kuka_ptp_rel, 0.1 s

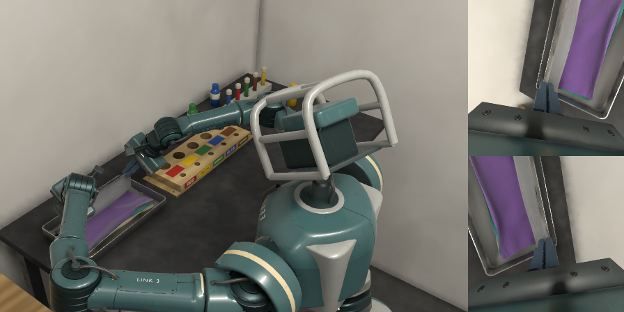R joints 96 24 -95 85 -111 61 -26, 627 -48 108, 58 20 -79, 81 0 59, 2. L joints 100 41 -100 89 -103 53 -40, 633 168 110, 58 -21 -79, -81 1 -59, 2. Torso joints 296. Base. Camera -263 787 1031, 44 -68 -58, -83 -56 4

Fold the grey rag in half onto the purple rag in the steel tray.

R: PTP_REL {A1 -0.34, A2 0.15, A3 0.14, A4 0.13, A5 1.41, A6 0.58, A7 -0.57}
R: GRIP(0.9)
L: PTP_REL {A1 -0.25, A2 0.13, A3 -0.04, A4 0.28, A5 0.86, A6 0.74, A7 -0.07}
L: GRIP(0.0)
